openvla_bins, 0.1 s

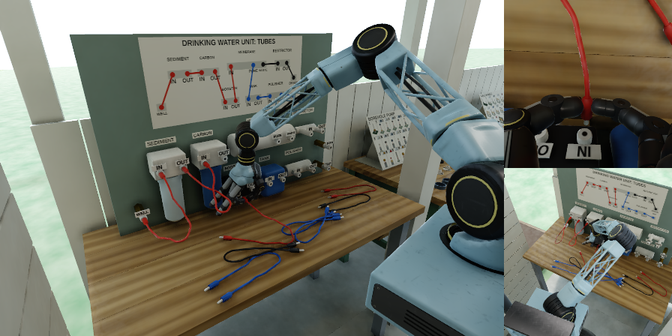R -26 131 1111, -3 87 49, -86 23 -46, 8, tips 0 -18 157, 30 125 157, 0 13 159, -30 125 156. Base. Camera 636, -3 -92 -39

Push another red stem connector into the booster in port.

126 126 131 126 127 130 0 128 128 128 128 128 128 128 128 128 128 128 128 128 128 128
